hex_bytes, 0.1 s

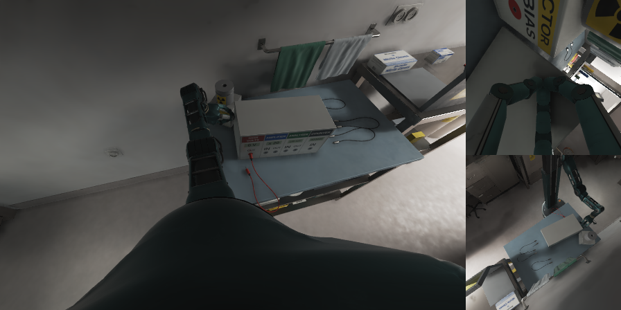R -4 614 579, 78 53 34, 48 -85 22, 0, tips 0 -10 153, 8 4 153, -5 3 151. Base. Camera 750, 0 86 51, 100 0 0

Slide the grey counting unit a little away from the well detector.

8207C97A6800800800F548008008008008008008008008007FF8007FB
